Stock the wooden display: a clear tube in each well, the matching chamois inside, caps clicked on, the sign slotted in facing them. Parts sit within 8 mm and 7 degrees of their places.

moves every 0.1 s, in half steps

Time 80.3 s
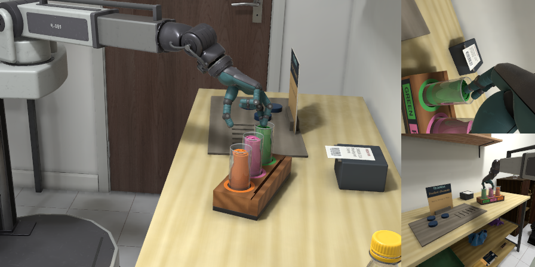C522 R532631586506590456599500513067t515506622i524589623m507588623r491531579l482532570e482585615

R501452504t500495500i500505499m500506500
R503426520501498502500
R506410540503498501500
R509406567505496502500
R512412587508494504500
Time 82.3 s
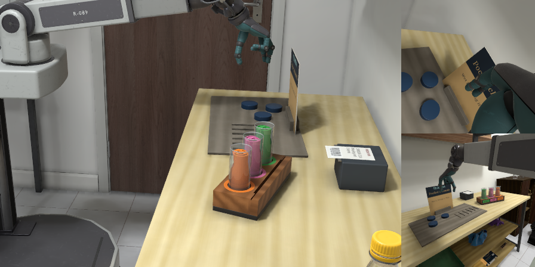C522 R543620688501600492590503543077t515502622i524594622m507594623r491531579l482532570e495572680

R509570605514490504500
R509576599514490504500
R510580588511492502500
R507578568509494501500
R505572545
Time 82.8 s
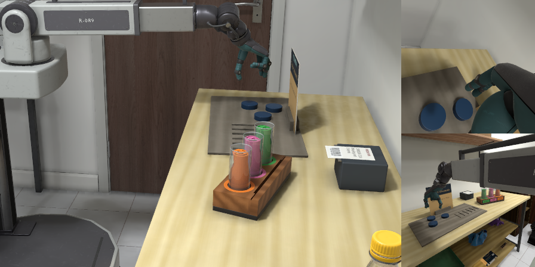C522 R545640713498600501587501550077t515502622i524594622m507594623r491531579l482532570e499590695

R502558525
R501542510
R501522502
hold
hold
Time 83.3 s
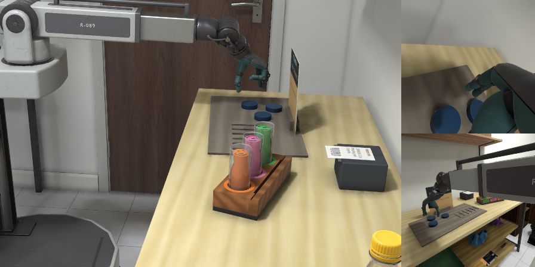C522 R545650717498600502587500550077t515502622i524594622m507594623r491531579l482532570e499598698

hold
hold
R501516502501500502500t500501500i499498500m500498500
R499532504t500504500i499495501m500495500
R499542504i500496501
R499544504t500504500i500494501m500495500
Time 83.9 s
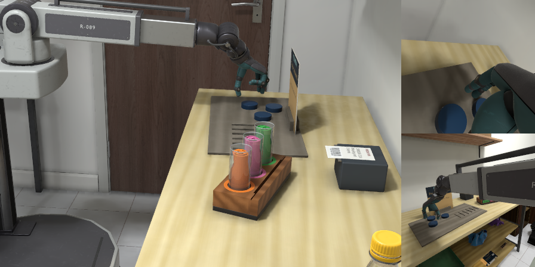C522 R545655718497600503587501550071t515504622i523590623m507590623r491531579l482532570e499602699

R501540502t500503500i500495500m500495500
R500532500t500503500m500495500
R501518497t500503500i500497500m500495500
Rt500503500i500495500m500495500
Rt500503500i500494500m500495500
